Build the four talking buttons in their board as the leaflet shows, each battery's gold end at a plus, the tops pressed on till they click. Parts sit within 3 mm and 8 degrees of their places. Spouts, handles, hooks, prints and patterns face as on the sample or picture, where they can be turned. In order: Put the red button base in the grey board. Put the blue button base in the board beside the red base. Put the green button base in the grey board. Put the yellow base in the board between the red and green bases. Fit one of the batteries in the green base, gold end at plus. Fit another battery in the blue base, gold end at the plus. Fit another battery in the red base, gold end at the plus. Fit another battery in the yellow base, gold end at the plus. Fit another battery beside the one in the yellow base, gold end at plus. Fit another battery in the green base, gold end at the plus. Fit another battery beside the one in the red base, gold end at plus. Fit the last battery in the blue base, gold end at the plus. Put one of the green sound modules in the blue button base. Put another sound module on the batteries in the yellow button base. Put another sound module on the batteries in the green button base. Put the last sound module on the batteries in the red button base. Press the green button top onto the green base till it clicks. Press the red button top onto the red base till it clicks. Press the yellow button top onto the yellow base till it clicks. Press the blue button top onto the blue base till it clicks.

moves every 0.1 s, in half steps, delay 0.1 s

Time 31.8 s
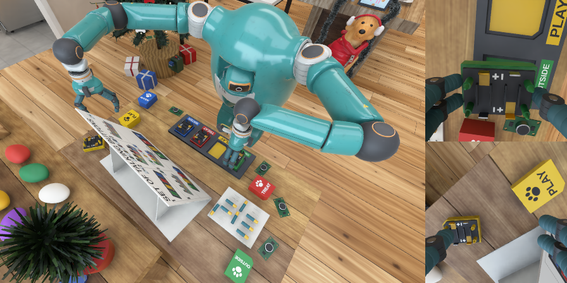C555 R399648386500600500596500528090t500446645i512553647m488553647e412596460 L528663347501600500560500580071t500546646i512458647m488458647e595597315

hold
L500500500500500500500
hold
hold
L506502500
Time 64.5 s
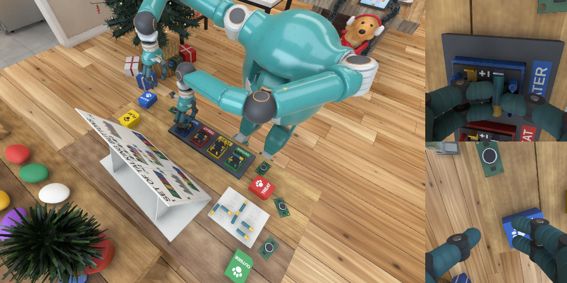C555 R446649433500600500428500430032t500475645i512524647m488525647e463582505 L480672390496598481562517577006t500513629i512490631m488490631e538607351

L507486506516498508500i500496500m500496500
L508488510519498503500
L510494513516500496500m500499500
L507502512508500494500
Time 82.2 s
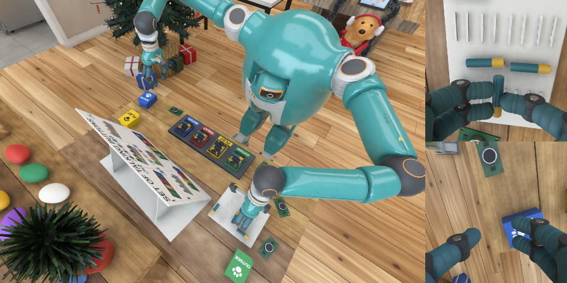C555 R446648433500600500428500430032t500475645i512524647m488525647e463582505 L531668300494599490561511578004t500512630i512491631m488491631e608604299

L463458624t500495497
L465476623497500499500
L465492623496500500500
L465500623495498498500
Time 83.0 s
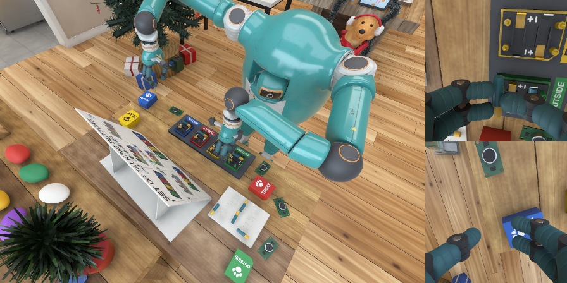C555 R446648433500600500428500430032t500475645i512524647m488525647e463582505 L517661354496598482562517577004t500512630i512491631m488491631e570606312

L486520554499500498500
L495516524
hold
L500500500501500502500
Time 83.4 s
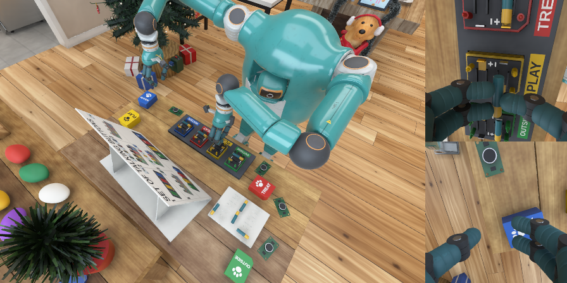C555 R446648433500600500428500430032t500475645i512524647m488525647e463582505 L515664364497598481561517577004t500512630i512491631m488491631e564608316

hold
L500502500
L501516497500502500500
L505530496
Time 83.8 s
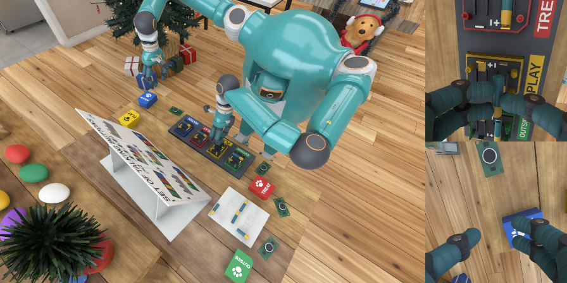C555 R446648433500600500428500430032t500475645i512524647m488525647e463582505 L515665364496598481562517577004t500512630i512491631m488491631e564609316

L504530498500502500500
L502522499
L500516500
L500510500
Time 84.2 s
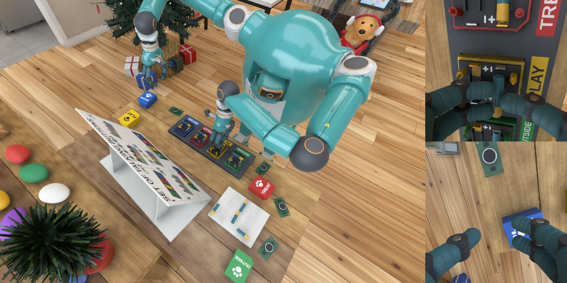C555 R446648433500600500428500430032t500475645i512524647m488525647e463582505 L515670363496598481562517576004t500512630i512491631m488491631e565612316

L497504503
hold
L496504502
L498508501
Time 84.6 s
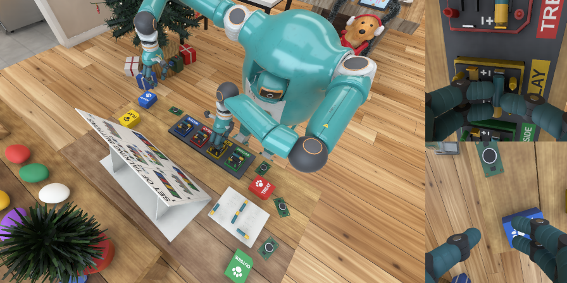C555 R446648433500600500428500430032t500475645i512524647m488525647e463582505 L515671364496598481562517576004t500512630i512491631m488491631e565612316

L500510500
L502508499
L502508499
hold
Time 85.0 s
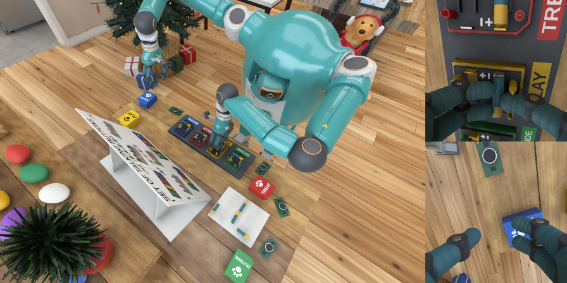C555 R446648433500600500428500430032t500475645i512524647m488525647e463582505 L515672364495598481562517576004t500512630i512491631m488491631e565613316

hold
L502502499t500497499i500502499m500502499
L502500499t500500501i500501500m500501500
L502496499t500502500i500499500m500499500
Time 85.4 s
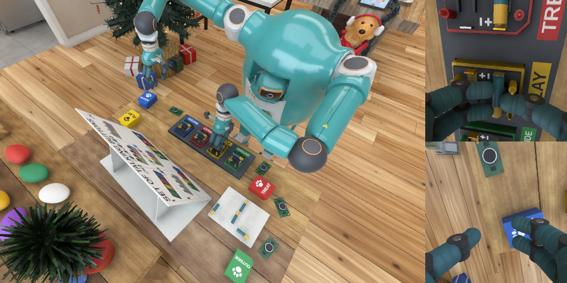C555 R446649433500600500428500430032t500475645i512524647m488525647e463582505 L515672364496598481562517576005t500512630i512491631m488491631e565613316

L502494499t500503500i500497500m500497500
L503490501509500505500t500504500i500496500m500496500
L507486506516500508500t500502500i500496500m500495500
L512490508519500503500m500497500
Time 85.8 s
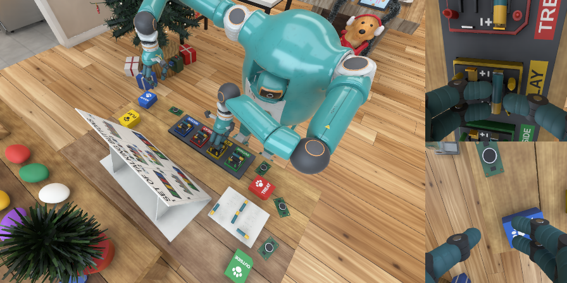C555 R446648433500600500428500430032t500475645i512524647m488525647e463582505 L516670364493599487562514577012t500516630i512487631m488487631e568613314

L512496512516500496500
L506502510508500494500
L502508506
L501516502
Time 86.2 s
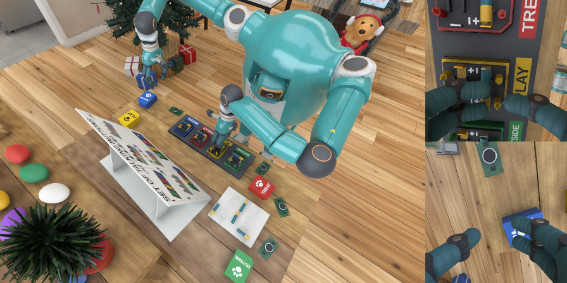C555 R446648433500600500428500430032t500475645i512524647m488525647e463582505 L517670366495600495562507578013t500516630i512486631m488485631e570614313

L499522498
L499528498
L499534498
L502534499499500498500i500497503
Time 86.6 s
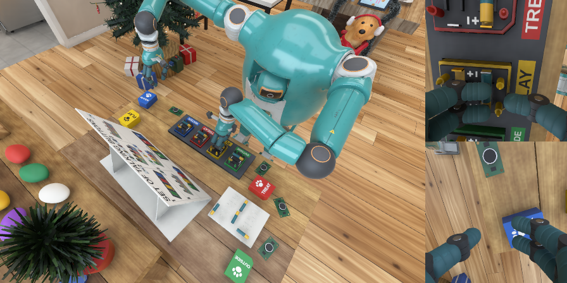C555 R446648433500600500428500430032t500475645i512524647m488525647e463582505 L517673366494600494562509578010t500516630i512489627m488489626e570615313

Li500496505m500496506
Li500494507m500494508
Li500493508
L503526503i500493509m500493509
L503512501i500492510m500492511
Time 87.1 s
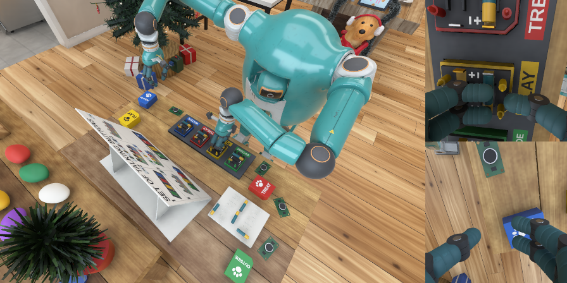C555 R446649433500600500428500430032t500475645i512524647m488525647e463582505 L516673366493600493562510578010t500516630i512489626m488489625e570615313

L503498501i500491510m500491511
L502494499i500491509m500491510
L499492498i500492506m500492507
L498480496
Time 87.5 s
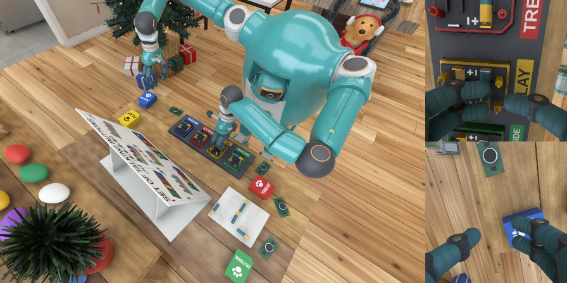C555 R446649433500600500428500430032t500475645i512524647m488525647e463582505 L517671366495600494562508578015t500516630i512484634m488485634e569614313

L500466494i500496501m500495502
L502456484i500504496m500502496
L506456463i500506495m500505494
L513472427i500505496m500505495
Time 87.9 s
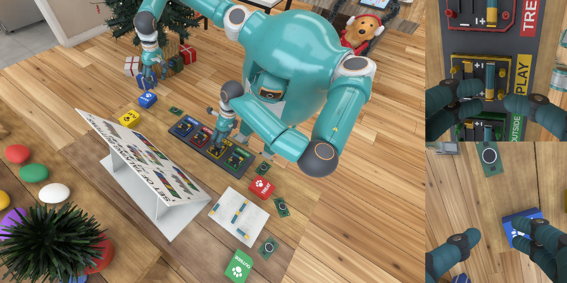C555 R446648433500600500428500430032t500475645i512524647m488525647e463582505 L517662362495600494562508578016t500516630i512483633m488482633e572609311

L518492397498500501500
L521502385i500501499
L522502382
L520502383498500501500
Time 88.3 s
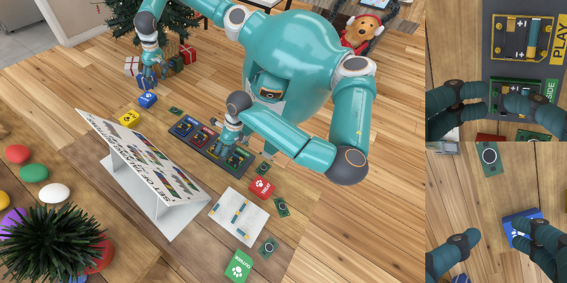C555 R446648433500600500428500430032t500475645i512524647m488525647e463582505 L521661342495600493562508578014t500516630i512485631m488485631e588606303

L520502383
L521502385
L521502385498500501500
L521502385
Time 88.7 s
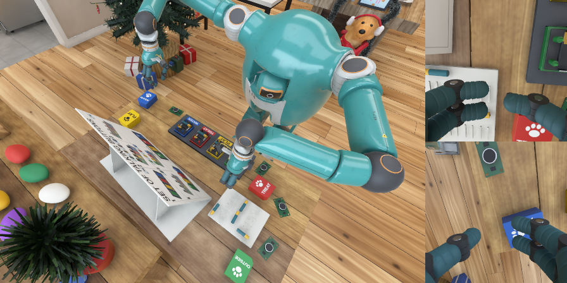C555 R446648433500600500428500430032t500475645i512524647m488525647e463582505 L525661317494600493562509578014t500516630i512485631m488485631e602604300

L521504385
L521520385497500499500
L521538389
L517546417
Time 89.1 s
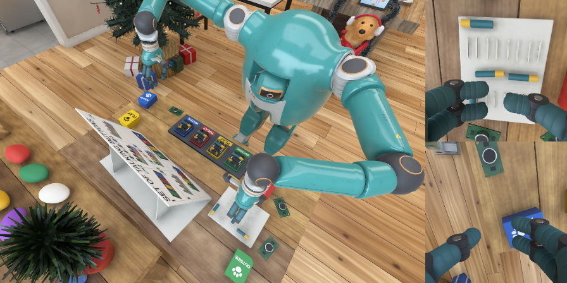C555 R446648433500600500428500430032t500475645i512524647m488525647e463582505 L529665289494600493562509578014t500516630i512485631m488485631e608605299

L511544450498500501500
L504528479
L500510496498500501500
hold
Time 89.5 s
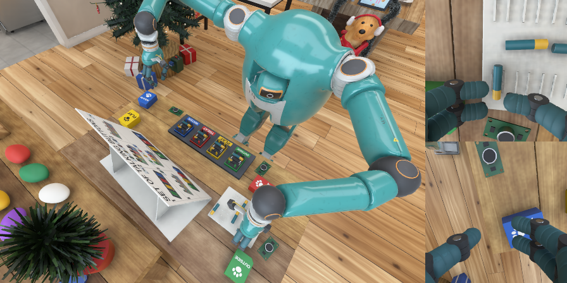C555 R446648433500600500428500430032t500475645i512524647m488525647e463582505 L530671282494600493562510578014t500516630i512485631m488485631e608608299

L500500500
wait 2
L499506503504498498500
L498516505505496496500
L497524503
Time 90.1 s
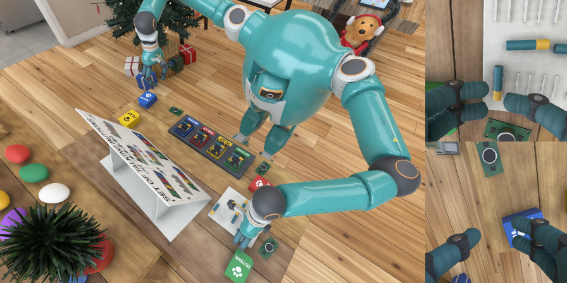C555 R446648433500600500428500430032t500475645i512524647m488525647e463582505 L530671283494600494561509579014t500516630i512485631m488485631e607609299

L499524503
L501520502502500499500
L500516500
L500512500
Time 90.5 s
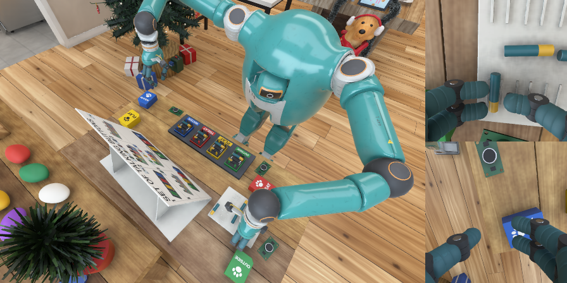C555 R446648433500600500428500430032t500475645i512524647m488525647e463582505 L530676283496600495561507579014t500516630i512485631m488485631e606611300

Lt500496500i500505500m500505500
L500502500
L499502498t500496500i500506500m500505500
Lt500496500i500501500m500501500
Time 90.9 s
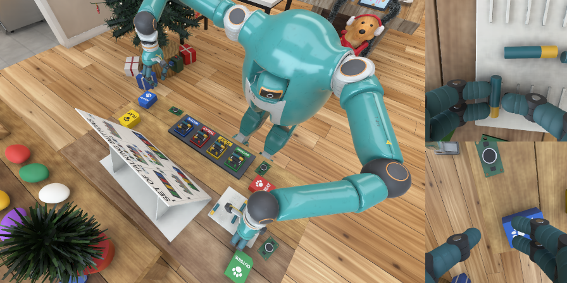C555 R446648433500600500428500430032t500475645i512524647m488525647e463582505 L530677283496600495561507579007t500512630i512489631m488488631e606611300

Lt500499500
Lt500500499i500502499m500502499
Lt500499498i500504498m500504498
L502500499
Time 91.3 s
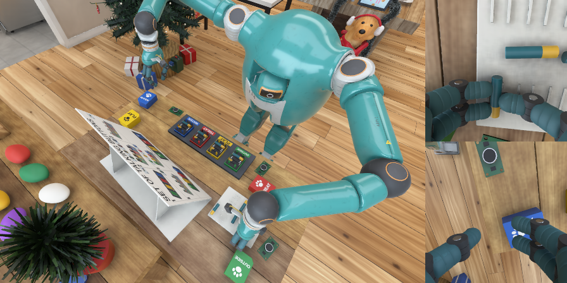C555 R446648433500600500428500430032t500475645i512524647m488525647e463582505 L530677283496600495561507579005t500512630i512489631m488489631e606611300

L502494499t500498498i500504498
L501486502500498500500
L496472510498488501500t500496498m500503499
L492460523498472501500
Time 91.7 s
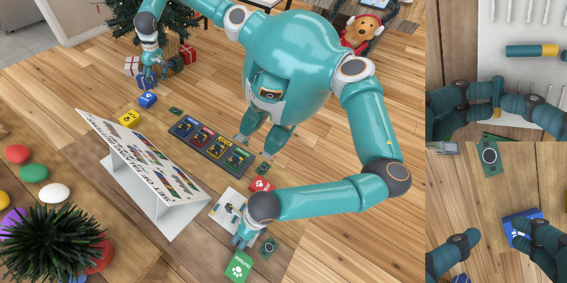C555 R446648433500600500428500430032t500475645i512524647m488525647e463582505 L530674284496600494558507581005t500512629i512490631m488490631e606610299

L485450543497448499500t500495497i500504498m500503498e487472499
L481446562497426499500
L478452572497416499500
L479462574499412498500
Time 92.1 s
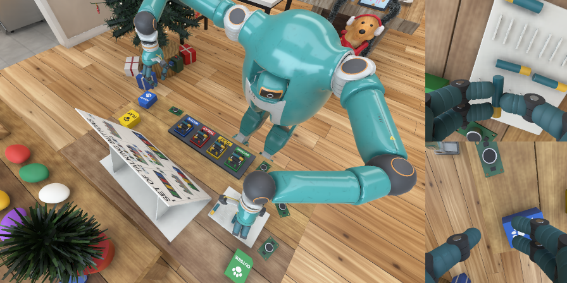C555 R446648433500600500428500430032t500475645i512524647m488525647e463582505 L527665294499600491521509597005t500512629i512490631m488490630e602605300

L478478572498412496500
L478492572500412496500
L480500571500412496500
L480500571500412496500
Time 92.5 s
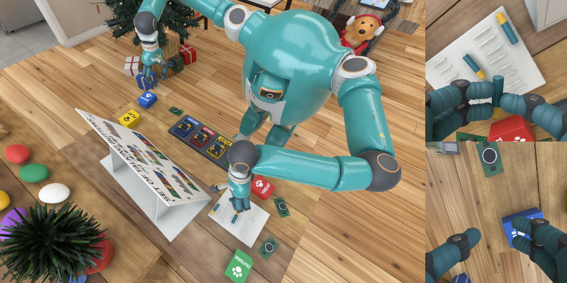C555 R446648433500600500428500430032t500475645i512524647m488525647e463582505 L523661311508599492450511586005t500512629i512490631m488490630e592606302

L480502571500412496500
L480502571500412496500
L482500571502414495500
L482500571503414497500
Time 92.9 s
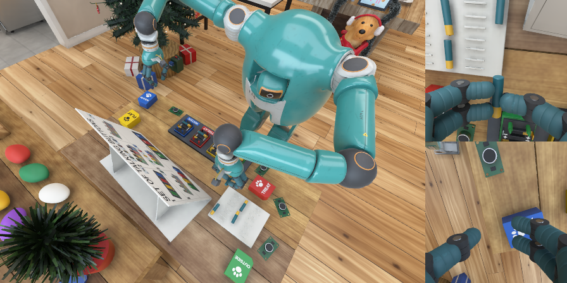C555 R446648433500600500428500430032t500475645i512524647m488525647e463582505 L519661325514599498412513546005t500512629i512490631m488490630e583608305

L481500569503412497500
L481500569503412497500
L482500571505412496500e479506511
L482500571505412496500
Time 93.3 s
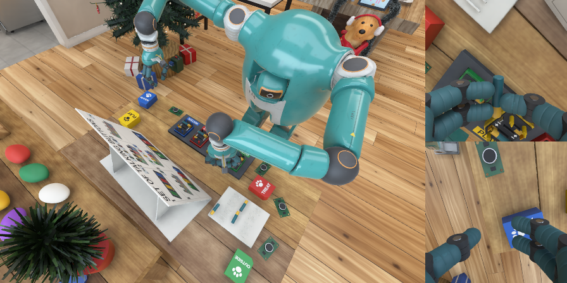C555 R446648433500600500428500430032t500475645i512524647m488525647e463582505 L516661340513599509402515483005t500512629i512490631m488490630e577611308

L482498571505414496500
L483500568504416498500
L487510551504436498500
L493520529504460498500
